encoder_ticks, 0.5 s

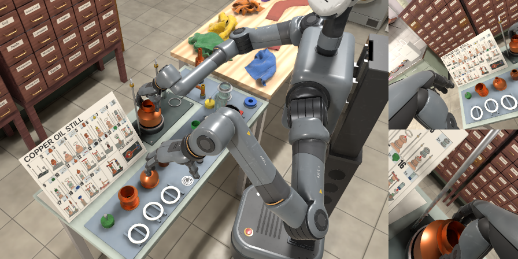R joints 63 20 -71 75 30 -74 79, 669 32 902, -1 -3 -100, 99 -11 -1, 54, tips 17 9 123, 27 82 124, 6 77 124, -13 42 57. L joints -21 63 60 131 83 -98 14, 370 481 1180, 0 0 -100, -100 0 0, 96, tips 17 13 122, 29 -106 123, 6 -107 125, -18 -107 121. Torso joints 686. Base. Camera 141 992 1956, 22 -63 -74, -95 -32 0
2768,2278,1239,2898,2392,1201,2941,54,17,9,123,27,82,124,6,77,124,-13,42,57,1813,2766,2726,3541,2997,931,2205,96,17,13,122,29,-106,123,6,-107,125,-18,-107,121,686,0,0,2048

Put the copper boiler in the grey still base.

2761,2271,1232,2886,2381,1211,2944,39,19,35,120,26,68,123,6,65,121,-13,42,57,1813,2764,2728,3542,2997,930,2205,96,17,13,122,29,-106,123,6,-107,125,-18,-107,121,686,0,0,2048
